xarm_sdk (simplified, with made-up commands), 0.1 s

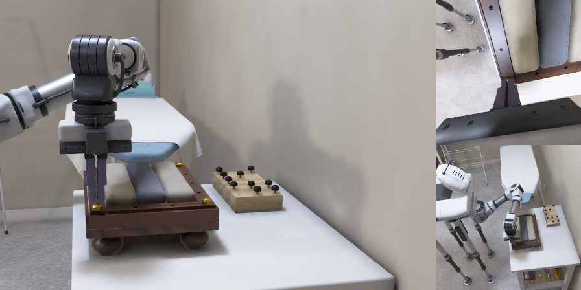R 489 -267 110, 0 0 -100, 100 0 0, 3. Base. Camera 464 -1185 384, 24 95 -20, 97 -24 2
arm.set_servo_cartesian([489.4, -266.8, 110.0, -179.9, 0.2, 90.3])
arm.set_gripper_position(23)
base.move(0.0, 0.0, 0.0)

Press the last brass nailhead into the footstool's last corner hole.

arm.set_servo_cartesian([496.2, -259.4, 128.5, -179.9, 0.7, 89.8])
arm.set_gripper_position(201)
base.move(-0.1, 0.1, 0.0)
